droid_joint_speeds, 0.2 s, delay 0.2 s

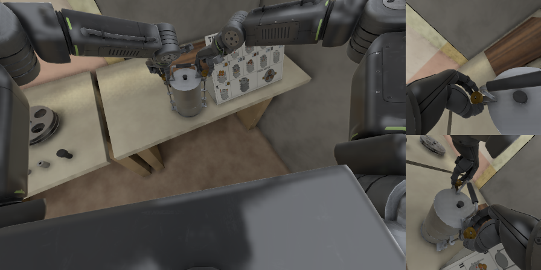R joints 105 36 -119 90 96 -33 10, 596 -104 207, 0 0 -100, 72 69 0, 25, tips 12 21 105, 20 58 105, 5 59 105, -8 34 53, -19 34 48. L joints 106 12 -120 85 70 -74 109, 602 53 207, 0 0 -100, -87 -49 0, 24, tips 13 -21 104, 20 -58 105, 5 -58 105, -9 -36 51, -18 -33 46. Torso joints 767. Base. Camera 117 -12 617, 45 -8 -89, -17 -98 0

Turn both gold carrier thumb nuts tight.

[-0.01, 0.00, 0.00, -0.01, -0.01, 0.01, 0.00, 0.69, 0.000, 0.000, 0.000, 0.000, 0.000, 0.000, 0.000, 0.000, 0.000, 0.000, 0.000, 0.000, 0.004, 0.000, 0.005, 0.00, 0.00, 0.00, 0.00, 0.00, 0.00, 0.00, 0.69, 0.000, 0.000, 0.000, 0.000, 0.000, 0.000, 0.000, 0.000, 0.000, 0.000, 0.000, 0.000, 0.000, 0.000, 0.000, 0.000, 0.000, 0.000, 0.00]
